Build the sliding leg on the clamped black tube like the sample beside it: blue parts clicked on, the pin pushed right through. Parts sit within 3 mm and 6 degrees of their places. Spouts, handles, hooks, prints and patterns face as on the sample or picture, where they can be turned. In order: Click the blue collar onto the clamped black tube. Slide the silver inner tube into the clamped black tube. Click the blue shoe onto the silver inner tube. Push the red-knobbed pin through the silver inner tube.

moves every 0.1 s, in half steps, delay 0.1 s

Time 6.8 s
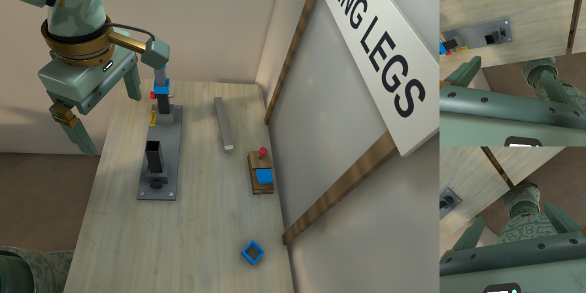C556 R440569236500600500463500407110e415528169 L466584314499600501463500407110e411516358

hold
L506504497498502498500e509512511
L519512490493506491500e526534528
L538524481489510485500e537550539
L550532476484514481500
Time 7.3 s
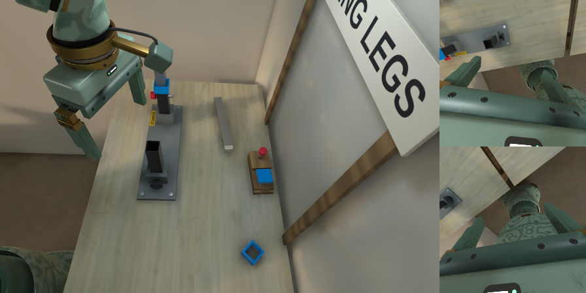C556 R440569235500600500463500407110e415528169 L469586313503600497460499409110e414519361

R498498500 L555536472482518478500
L555532471480518474500
L550530474480518474500
L548528476480520474500
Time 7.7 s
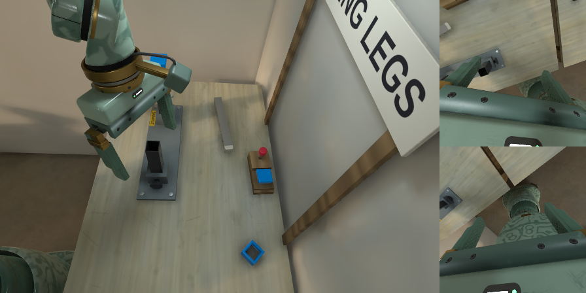C556 R440569236500600500463500407110e415528169 L481594307518597483448494415110e422532369

L546526476480520474500
L544524476480518474500
L540522475480518474500
L538522475480518474500
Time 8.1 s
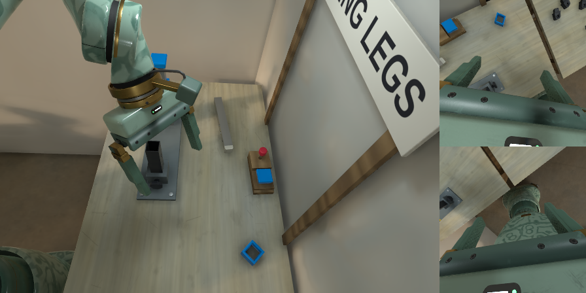C556 R440569236500600500463500407110e415528169 L491599302531589465435493424110e427549376

L538520477480518474500
L540520477480518474500
L540520479482518474500
L538520477482520476500
